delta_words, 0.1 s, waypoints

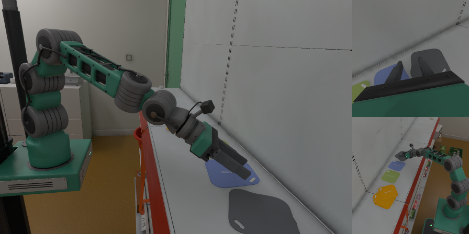R 189 288 472, 84 52 -13, -16 0 -99, 49. Camera 1417, 2 33 95, 100 -6 0

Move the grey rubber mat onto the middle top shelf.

R left 37 up 30 near 8 tipaway 0 open 10
